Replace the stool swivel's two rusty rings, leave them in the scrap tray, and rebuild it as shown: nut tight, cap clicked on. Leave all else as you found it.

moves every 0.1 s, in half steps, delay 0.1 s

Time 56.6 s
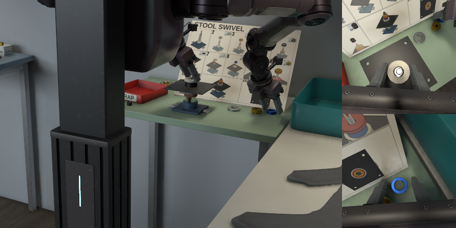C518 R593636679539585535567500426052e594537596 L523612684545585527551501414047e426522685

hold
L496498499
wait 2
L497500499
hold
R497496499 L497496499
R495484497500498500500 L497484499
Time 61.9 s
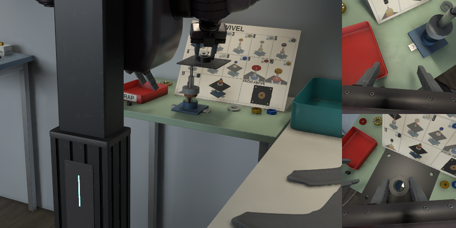C518 R536592675495586552600500509042e596519589 L492619688545585526551500414079e393531680

R574532444 L598478478
R570542445 L598484484
R567550448 L595490489
R562558452 L572504495
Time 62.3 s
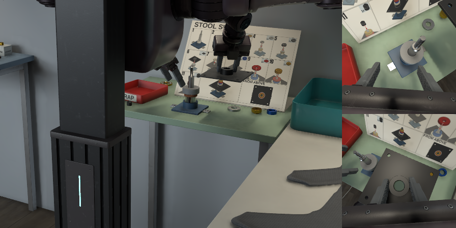C518 R553602663495585552600500509042e601527567 L514615684545585526551500414079e417531686

R557564456 L545518502
R546572461 L518526504
R534580470 L501526502502500499470
R522582478 L496518499
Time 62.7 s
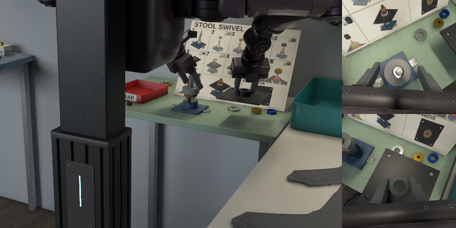C518 R565618654495585552600500509042e600532554 L523619684545585527551500414079e424534686

R512574485e501510516
R504554492 L497500499
R497534499500500500518 L496500499
R494514500
